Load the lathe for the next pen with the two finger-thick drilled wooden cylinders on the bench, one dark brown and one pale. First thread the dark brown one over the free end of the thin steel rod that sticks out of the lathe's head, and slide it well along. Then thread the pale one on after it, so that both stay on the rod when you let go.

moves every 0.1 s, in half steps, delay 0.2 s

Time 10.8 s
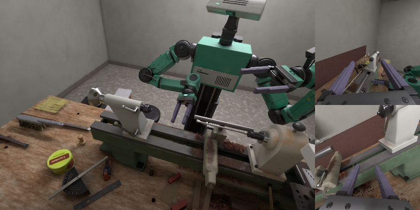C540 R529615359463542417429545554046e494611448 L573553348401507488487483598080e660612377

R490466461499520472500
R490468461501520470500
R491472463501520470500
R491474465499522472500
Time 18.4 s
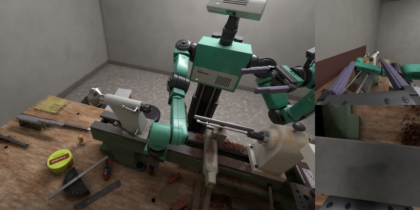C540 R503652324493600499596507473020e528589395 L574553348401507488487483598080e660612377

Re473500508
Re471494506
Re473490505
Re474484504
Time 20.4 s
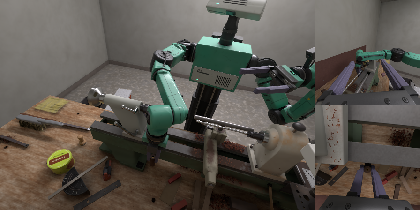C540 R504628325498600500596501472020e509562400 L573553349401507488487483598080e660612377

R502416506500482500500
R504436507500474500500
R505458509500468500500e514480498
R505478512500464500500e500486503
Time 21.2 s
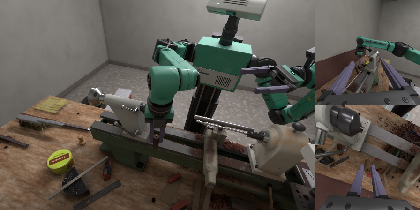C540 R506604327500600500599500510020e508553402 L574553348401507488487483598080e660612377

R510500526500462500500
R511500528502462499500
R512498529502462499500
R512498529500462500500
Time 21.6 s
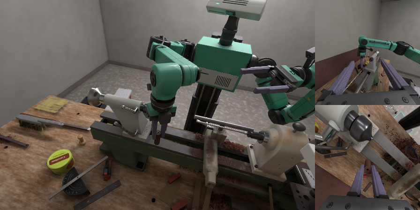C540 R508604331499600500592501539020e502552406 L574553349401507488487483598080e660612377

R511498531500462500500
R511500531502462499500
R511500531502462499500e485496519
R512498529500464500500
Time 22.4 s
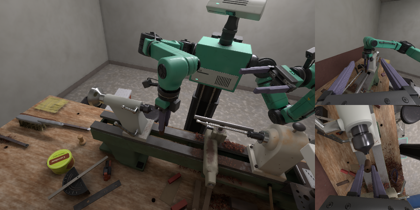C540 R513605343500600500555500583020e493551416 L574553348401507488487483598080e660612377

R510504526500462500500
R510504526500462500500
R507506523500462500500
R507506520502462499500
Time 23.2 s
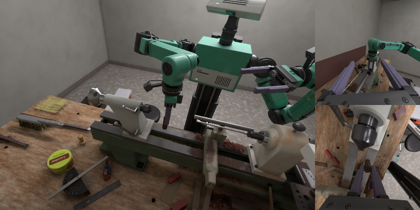C540 R516607352500600500501500600020e488553422 L573553348401507488487483598080e660612377

R501500504500492500500
hold
hold
hold
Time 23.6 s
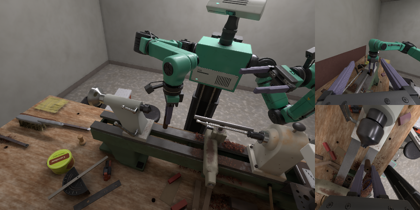C540 R517607353500600500490500600020e488553422 L574553349401507488487483598080e660612377

R501506504499500498500
R501514504
R498516504500500497500
R500514503
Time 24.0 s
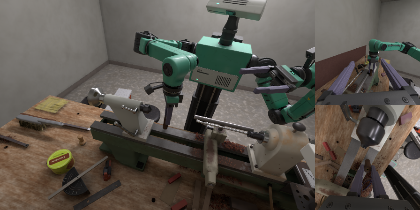C540 R517609353500600500490500600020e488554423 L574553348401507488487483598080e660612377

R500508503
R500504503500500500518
hold
hold
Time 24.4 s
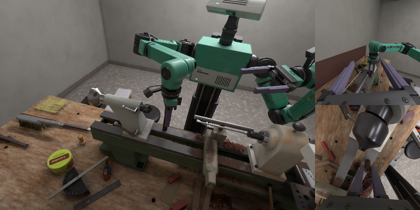C540 R516611353502600500490500600020e487555423 L573553348401507488487483598080e660612377

hold
hold
R500500503498498504500
R500500503497494508500
R498500501493490514500
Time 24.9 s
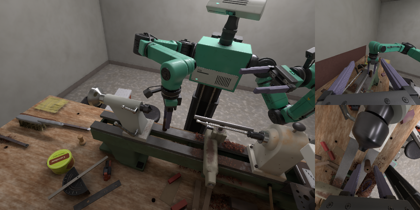C540 R516612353500600500490500599038e487555423 L573553348401507488487483598080e660612377

R496502501490486519500
R494504500488484523500
R494504500487482527500
R494504500488482529500
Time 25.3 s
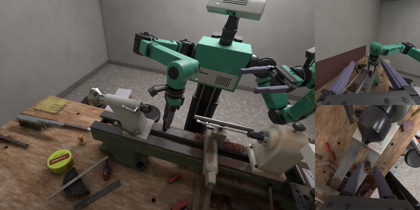C540 R515613353487599493479504598038e487554423 L574553349401507488487483598080e660612377

R494504500488482529500
R494502500487482527500
R494502500488482526500e501492502
R493502498488482526500
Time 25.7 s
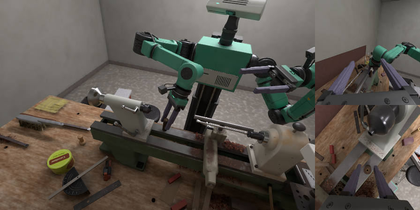C540 R514613353468593480465508593038e487554423 L574553348401507488487483598080e660612377

R495502497488482529500
R496502498488482529500
R497502500487482527500
R497500500487482527500
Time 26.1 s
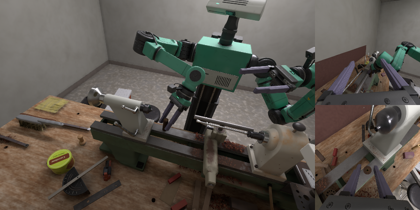C540 R513614352453582467450506587038e488553422 L574553348401507488487483598080e660612377

R497500500488482526500
R497500500490484525500
R497500500490486522500
R499500498493488517500
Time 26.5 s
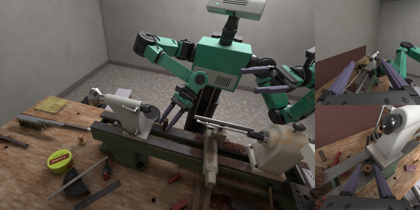C540 R512614351443568453438503579038e489554421 L574553349401507488487483598080e660612377

R500500500496492511500
R500498503497496505500
hold
hold
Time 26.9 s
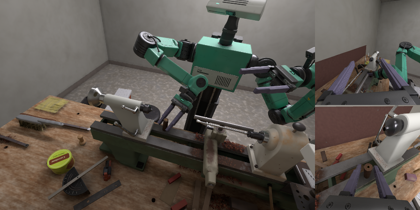C540 R512615351440560447433500574038e489554420 L574553348401507488487483598080e660612377

hold
R498500501500500500480
hold
R500498503
hold
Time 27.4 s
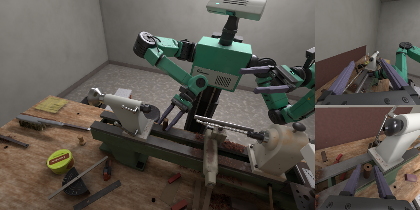C540 R512615351440560447433500574024e489555421 L574553348401507488487483598080e660612377

R501496502500502500496
R501494502500502497500
R501490502499502493500
R503484500498502489490
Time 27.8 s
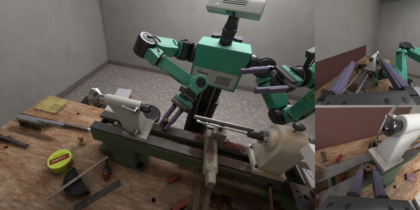C540 R512614350441561447434500575021e489554420 L574553348401507488487483598080e660612377

R504482499498504483500
R505482496497508476500
R505484493496508471500
R508486493497508469500
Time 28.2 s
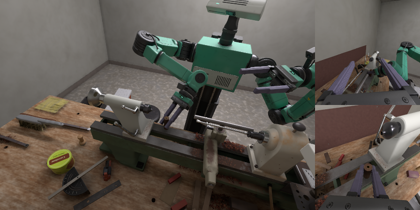C540 R513611350447567448437510577020e487554424 L574553349401507488487483598080e660612377

R508484493497510466500
R509484492497510466500
R509486492495510467500
R510486494495510467500
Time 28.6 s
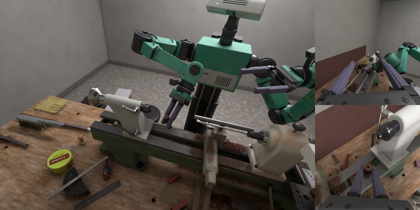C540 R515608347462578450448526581020e484554429 L573553348401507488487483598080e660612377

R509484495497510466500e493500519
R508484493498508467500e494496518
R509484492497508466500
R509484492497510466500
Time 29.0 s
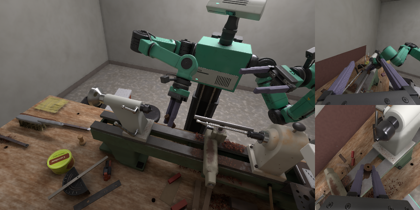C540 R517605346479584450462540584020e483554433 L573553349401507488487483598080e660612377

R510486494497510466500
R509484492497510469500
R509484492497510469500
R510484494497510466500
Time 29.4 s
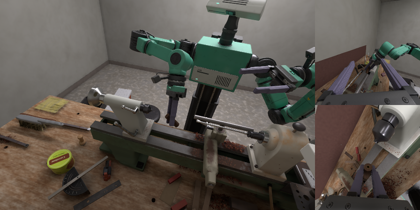C540 R519602343497586449480549585020e481556437 L573553349401507488487483598080e660612377

R510482494497510466500
R508482493497510466500
R508484493497510466500
R508484493497510469500
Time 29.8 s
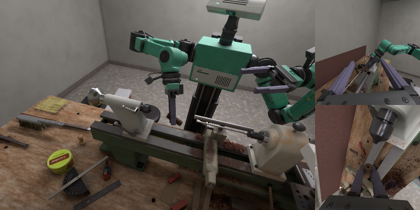C540 R521598341515583447501554584020e480558440 L573553349401507488487483598080e660612377

R508484493496508471500
R506486495497508476500
R506488498499506480500
R506492498498504486500
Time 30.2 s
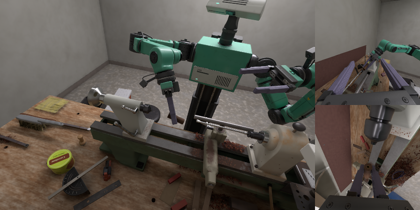C540 R522595339529577444518553583020e479560443 L573553349401507488487483598080e660612377

R503496500499502493500
hold
hold
hold
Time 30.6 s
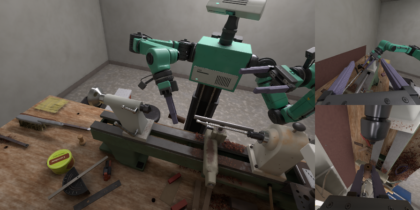C540 R523594339533575443524552582020e479560443 L573553349401507488487483598080e660612377

hold
hold
R503498503
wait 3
R507496502
R513494502
R517492501
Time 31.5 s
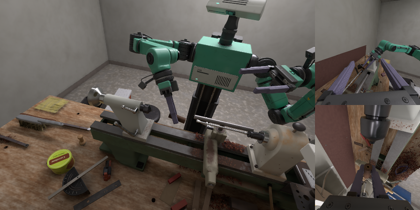C540 R523594339533575443524552582020e479560443 L573553349401507488487483598080e660612377

R521490500e503488492
R524488500
R523490502
R521494500
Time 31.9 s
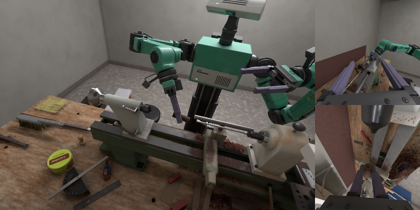C540 R528592339533575443524552582020e480558442 L573553349401507488487483598080e660612377

R521498497
R519498497
R516500497
R510500496
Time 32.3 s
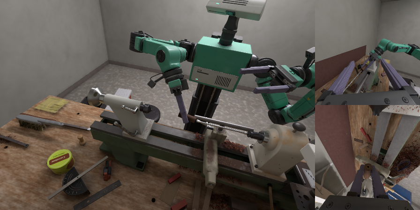C540 R532592338533575443524552582020e480558439 L573553348401507488487483598080e660612377

R507500496
R507504496
R509506498
R509504498
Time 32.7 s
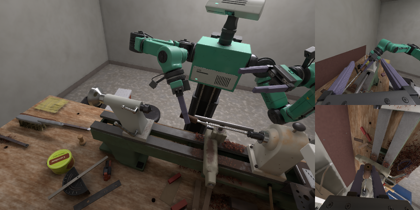C540 R533592337533575443523552582020e481558438 L573553349401507488487483598080e660612377

R506502495500498497500
R509504495498494491500
R512504495495492485500
R515502495497492487500
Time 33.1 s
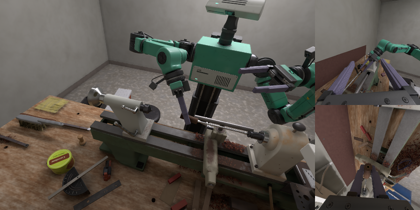C540 R533593337538573443523552582020e480559438 L573553349401507488487483598080e660612377

R513500497498494491500
hold
R503498500499500498500
R501498502
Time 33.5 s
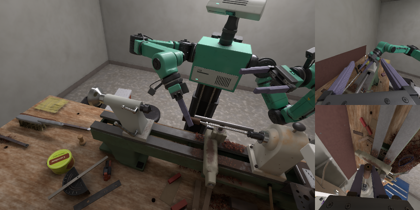C540 R536593336545569443523552582020e480561439 L574553348401507488487483598080e660612377

hold
hold
hold
hold
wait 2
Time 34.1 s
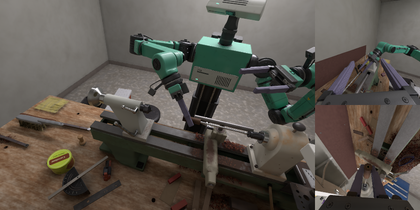C540 R536593336546569443524552582020e480561439 L573553349401507488487483598080e660612377

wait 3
R500498503
hold
hold
R507498499
R516498497
R527498495
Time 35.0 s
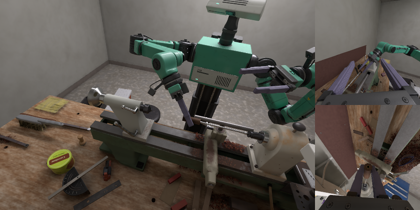C540 R536593336546569443524552582020e480561438 L573553349401507488487483598080e660612377

R540498491
R552498487e512490465
R559498486e517486459
R561498484e520488456
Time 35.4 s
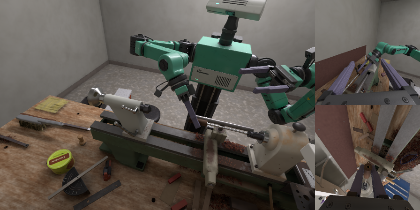C540 R544593333546569443524552582020e482559433 L573553349401507488487483598080e660612377

R563498485e523492453
R562498486e524492455
R559498486e527492455
R552498487498500501500
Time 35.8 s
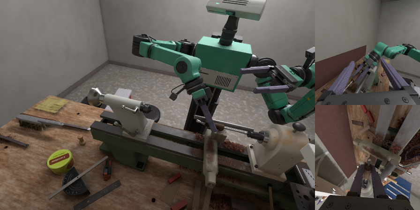C540 R556593330545569443524552582020e485557426 L573553349401507488487483598080e660612377

R542498490
R530498495500500500500
R519500497
R508498501
